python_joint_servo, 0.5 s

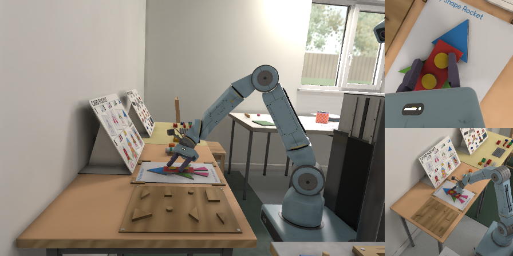R joints 26 24 8 116 65 46 44, 583 -50 24, 58 50 -64, 66 -75 2, 55. Torso joints 254. Base. Camera 571 870 349, -7 -98 -19, -100 6 6
arm.servo_j([0.448, 0.411, 0.135, 2.027, 1.139, 0.805, 0.766])
arm.gripper.move(0.055)
torso.move(0.254)
base.move(0.000, 0.000, 0.000)

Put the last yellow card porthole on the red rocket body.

arm.servo_j([0.428, 0.298, 0.097, 1.979, 0.963, 0.889, 0.957])
